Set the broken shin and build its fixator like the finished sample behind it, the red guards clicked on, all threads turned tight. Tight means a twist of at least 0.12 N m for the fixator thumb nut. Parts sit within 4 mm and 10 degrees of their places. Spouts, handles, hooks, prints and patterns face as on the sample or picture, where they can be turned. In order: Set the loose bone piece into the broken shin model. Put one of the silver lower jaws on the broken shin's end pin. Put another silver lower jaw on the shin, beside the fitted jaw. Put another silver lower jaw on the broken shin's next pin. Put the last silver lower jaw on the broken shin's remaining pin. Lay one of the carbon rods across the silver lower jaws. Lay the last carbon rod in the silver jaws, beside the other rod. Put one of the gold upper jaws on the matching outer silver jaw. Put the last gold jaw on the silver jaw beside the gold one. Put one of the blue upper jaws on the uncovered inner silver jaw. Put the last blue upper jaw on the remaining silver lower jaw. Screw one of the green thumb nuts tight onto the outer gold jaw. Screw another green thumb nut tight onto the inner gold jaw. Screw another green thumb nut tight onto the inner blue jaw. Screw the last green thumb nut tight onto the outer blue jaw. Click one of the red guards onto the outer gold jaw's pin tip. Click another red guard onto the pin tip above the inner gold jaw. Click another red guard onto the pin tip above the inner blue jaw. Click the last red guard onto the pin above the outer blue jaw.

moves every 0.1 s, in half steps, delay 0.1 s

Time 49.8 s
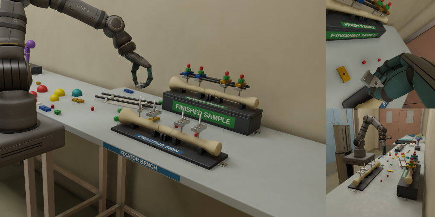C518 R483568520500600500594500467018t513522604i520552605m505553605e384499508

R506494405500544500500
R505506426497536501500
R505514449497524501500
R503514476497512501500
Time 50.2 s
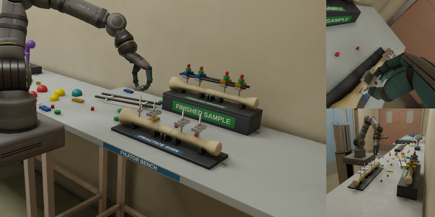C518 R484567503500600501582500443018t513522604i520552605m505553605e385500510

hold
R501502498
R500500500500500500500
hold
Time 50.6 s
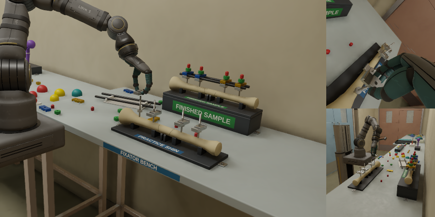C518 R484568500500600500579500439018t513522604i520552605m505553605e386501512

hold
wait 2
R502500501t500512497m501496499
R503500502
hold
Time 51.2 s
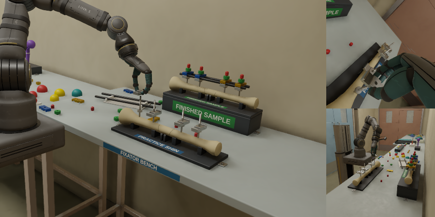C518 R484569500500600500579500439018t512522604i520552605m506553605e386501512

R502500501
hold
hold
R501500498500504500500
R501502498497506501500
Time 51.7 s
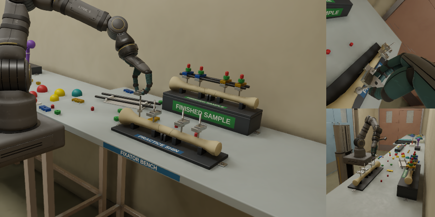C518 R484569500500600500579500439018t512522604i520552605m506554605e386501512

R501502498496508502500t502511497m499495498
R499502497496508502500
hold
hold
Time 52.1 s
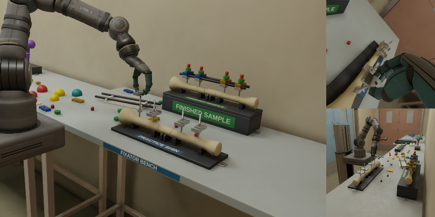C518 R484569500499600498576499435018t512522604i520552605m506554605e387502514

R500506500500502500500
R502516501
R502528501
R502540501
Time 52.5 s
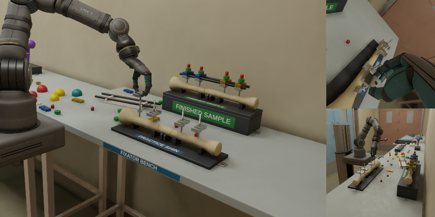C518 R484571500499600498575499434018t512522604i520552605m506553605e387502515

R501550498
R501554498
R501546498t503512497
R500532500
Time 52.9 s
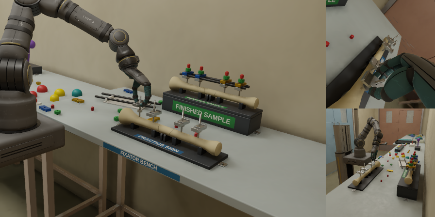C518 R484580499499600498575499434018t512522604i520552605m506553605e390504518

R500518500
hold
hold
hold
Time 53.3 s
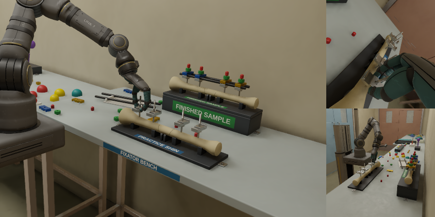C518 R484583499499600498575499434018t513522604i520553605m506553605e391505519

Rt501506499i499497499m500498499
R502502501t500499500i500499500m500499500
Ri500501500m500501500
Rt500499500i500502500m500502500
R502500501t500498500i500503500m500503500
R501496498t500497500i500503500m500503500
R501480498t500496500i500506500m500505500
R500462500t500498500
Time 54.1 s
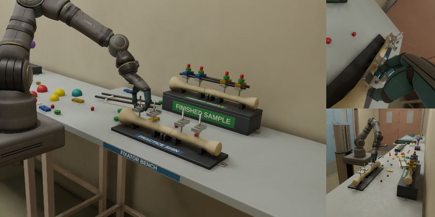C518 R484583499499600498575499434025t513519604i520557605m506557605e391505519

R501438503500498500500m500503500
R499424509500494500500t500504500i500496500m500497500
R494430525500482500500i500498500m500498500
R490452543499468502500t500508499i499496499m500497499
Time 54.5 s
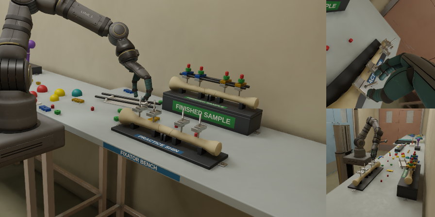C518 R484571500499600498577499436027t513519604i520558605m506559605e388503516

R486474554501458503500t500501500i500499500m500499500
R485490559502456501500t500503500i500497500m500498500
R484500561502456501500t499500500i500499500
R486504562502456501500t500503500
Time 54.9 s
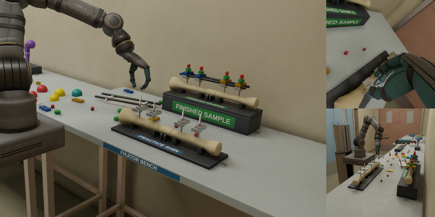C518 R481567510499600498590500457020t513523604i520556605m506556605e382499509

R486508562502454501500t500499500
R484510561502454501500t500499500
R484512561502454501500
R484514561502456501500
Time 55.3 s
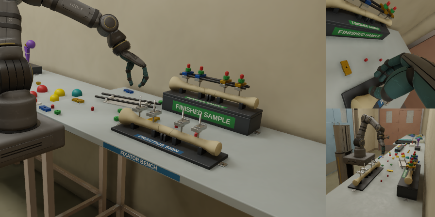C518 R477568521499600498599501485020t513523604i520556605m506556605e380497503

R487516560500456500500
R486516562500456500500
R486518562502454501500
R484520561502454501500
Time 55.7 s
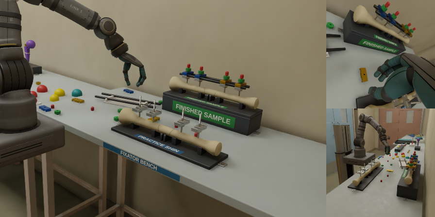C518 R474571533500600498599501513020t513523604i520556605m506556605e382495498

R485522559502454501500
R484522561502456501500e547496465
R486522562502456501500e535500493
R486522562503456499500e523506516
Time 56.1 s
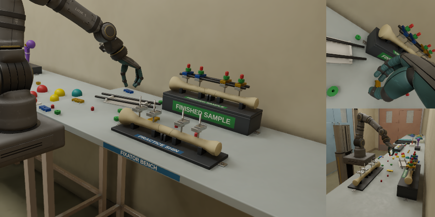C518 R471575544500600498591501541020t513523604i520556605m506556605e389494492

R487526560503456499500
R484528561502454501500
R484530561502454501500
R484532561502454501500
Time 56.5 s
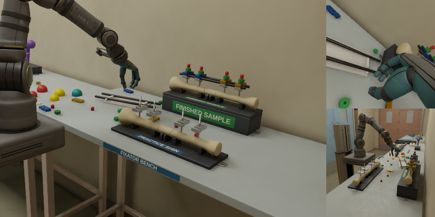C518 R468580555500600499576501565020t513523604i520556605m506556605e393495496

R484534561502454501500
R484536561502454501500
R484542561502454501500
R485546559502456501500
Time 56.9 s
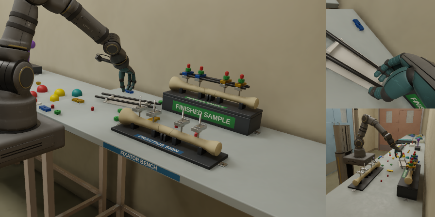C518 R465586566500600499555501584020t513523604i520556605m506556605e399498502

R488546547503466499500
R493540531501478498500
R496526514501488498500
hold
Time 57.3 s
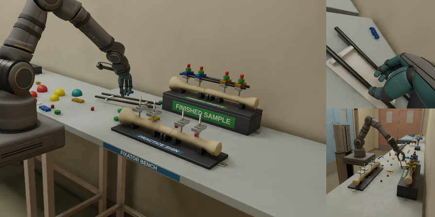C518 R463594574500600500537500593020t513523604i520556605m506556605e405502509

hold
hold
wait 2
R500508500
R502516501
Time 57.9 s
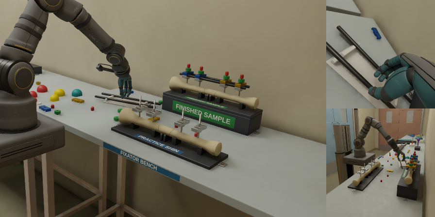C518 R463595574500600500536500593020t513523604i520556605m506556605e406502509

R502524501
R503526499t500502500i500498500m500498500
R501524498t500504500i500496500m500495500
R501520498t500504500
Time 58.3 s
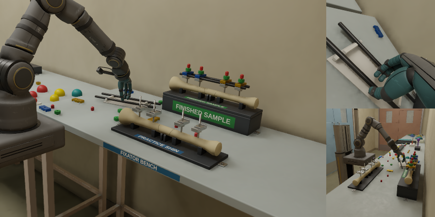C518 R463599574500600500536500593020t513523604i520555605m506555605e407504511

R500512500t500504500i500496500m500495500
Rt500504500i500496500m500495500
Ri500496500m500495500
Rt500504500i500496500m499500500
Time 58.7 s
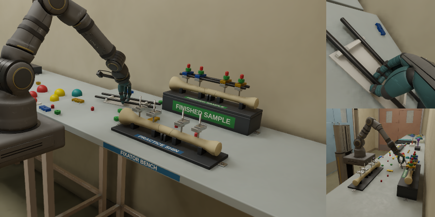C518 R463601574500600500536500593009t513528604i520550605m506550605e409505511

Rt500501500i500499500m500499499
Rt500504498i499499499m500497498
Rt501508497i499497498m500494498
R501498498t501510497i499495498m499494498
R501484498
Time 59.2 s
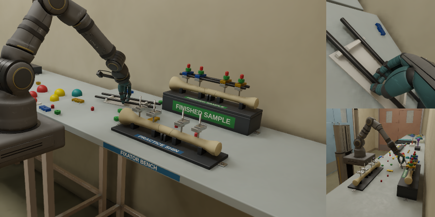C518 R463601574500600500536500593007t513530604i520549605m506549605e409505511

R503470495
R512452477500502500500
R521442454499504502500
R530436427499508502500
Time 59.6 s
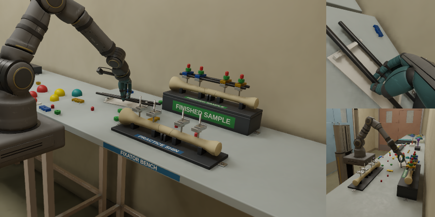C518 R464597573501600500536500593006t513530604i520549605m505548605e407503509

R538438411500508500500
R542442399500510500500
R544446396500510500500
R545450394499510502500
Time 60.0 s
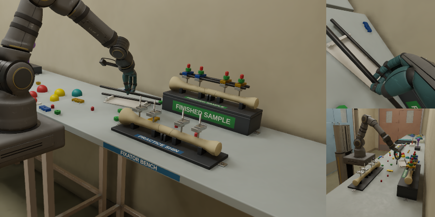C518 R470586558500600500541500591006t513530604i520549605m505548605e404498500

R545454394500508500500
R545456394500508500500
R545458394500510500500
R546460392499510502500
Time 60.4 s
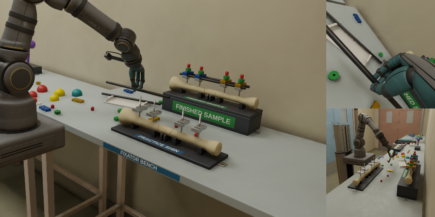C518 R478577539500600501546499589006t513530604i520549605m505548605e402496492

R547462391499510502500
R547466391498510499500
R547468391498510499500t500509497
R547470391500510500500e527508505
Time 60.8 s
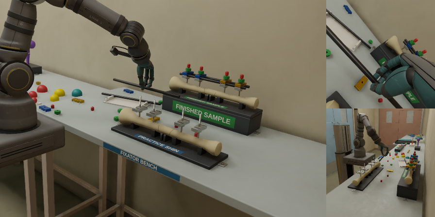C518 R487570519500600500552500586006t513530604i520549605m505548605e403496489

R547472388500510500500
R548478389500510500500
R547486388498510499500
R546500392500510500500
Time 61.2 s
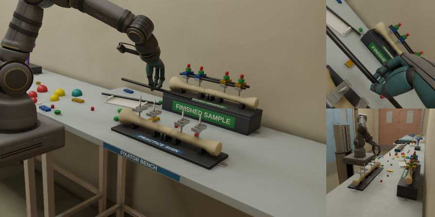C518 R496565499500600501557499582006t513530604i520549605m505548605e409497489

R541512401500508500500
R531524430500506500500
R518528459
R507522485
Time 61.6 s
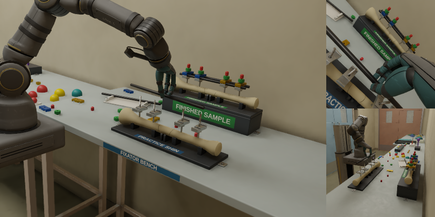C518 R503566481500600501561500579006t513530604i520549605m505548605e420502488

R502510497
hold
hold
hold
hold
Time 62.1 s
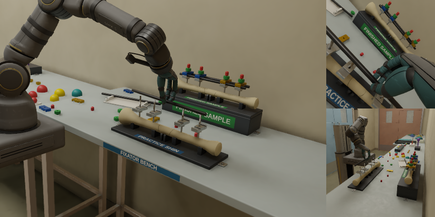C518 R504569479500600500562500579006t513530604i520549605m505548605e422503488

R501502503498498499500
R500508504497494498500
R500522504
R499538502
R500550500t499509497
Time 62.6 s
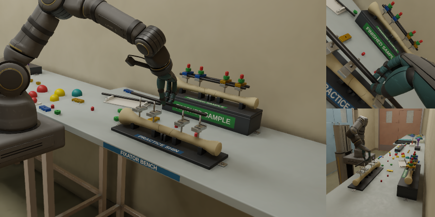C518 R504572479501600499559500580006t513530604i520549605m505548605e422503488

R500552500
R502544501
R502530501
R500516500
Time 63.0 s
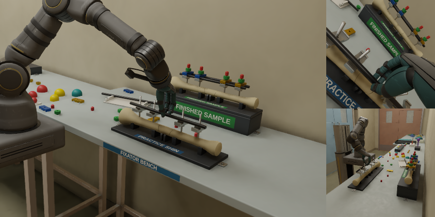C518 R504580479501600499559500581006t512530604i520549605m505548605e425505489

hold
hold
hold
Rt500506498i499497499m500496498
R502500501t500502499i500499499m500499499
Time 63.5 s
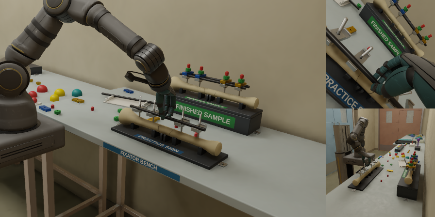C518 R504582479501600499559500580006t512530604i520549605m505548605e425506489

Rt500499500i500501500m500501500
Rt500499500i500502500
Rt500499500i500502500m500502500
R499496502i500501500m500501500
R499482502t500497500i500503500m500503500
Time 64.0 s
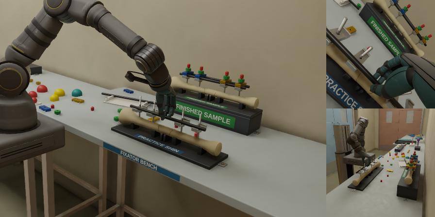C518 R504582479501600499559500580009t512528604i520550605m505550605e426506489

R499464502t500495500i500504500m500506500
R501440503
R498426511500498500500i500503501e476486504
R489432538
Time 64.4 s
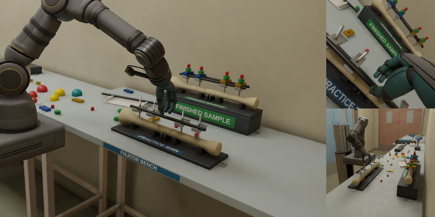C518 R504576479501600499559500580018t512524604i520554605m505555605e423504488

R477452568500494500500
R469476598500494500500
R464494614502492501500
R464508621502492501500
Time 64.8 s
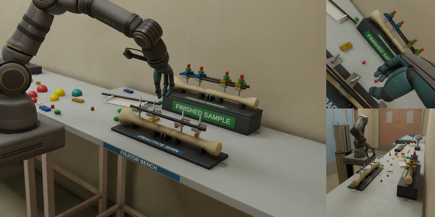C518 R501567489502600499557500582020t512523604i520556606m505556605e416500490

R463514623502492501500
R463520623499490502500
R462522622500492500500
R463526620500492500500
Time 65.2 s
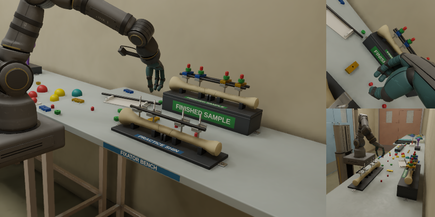C518 R493569512501600499553500585020t512523604i520556606m505556605e408497491

R463528620502492501500
R464530618502490501500
R464530618502492501500
R464532618500492500500
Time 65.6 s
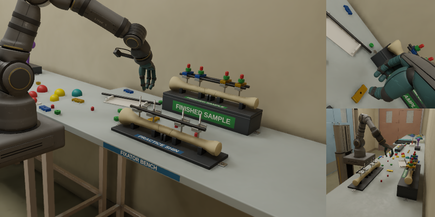C518 R486574533501600499548500588020t512523604i520556606m505556605e405497494

R462534617500492500500
R464538618500492500500e504516551
R465538617502492501500e505520557
R465540617502492501500
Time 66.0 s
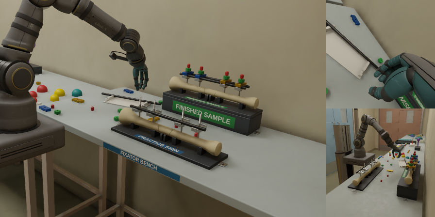C518 R479580555500600499544501590020t512523604i520556606m505556605e406499502

R464542614502492501500
R464546609500492500500
R468548602501492498500
R476542579
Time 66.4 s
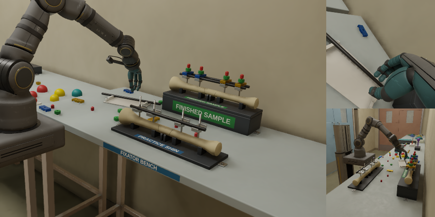C518 R472588576500600499539501592020t512523604i520556606m505556605e407504513

R485534552503496499500
R493520524
hold
hold
